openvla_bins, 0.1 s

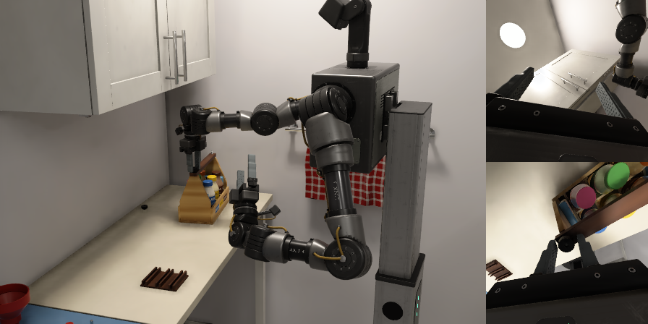R -189 22 2070, 1 96 29, 53 -25 81, 36. L 9 14 1555, 1 -91 40, -26 39 88, 110. Base. Camera 824, -1 -96 -28

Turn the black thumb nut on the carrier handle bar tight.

128 128 128 128 128 128 83 128 128 128 128 128 128 255 128 128 128
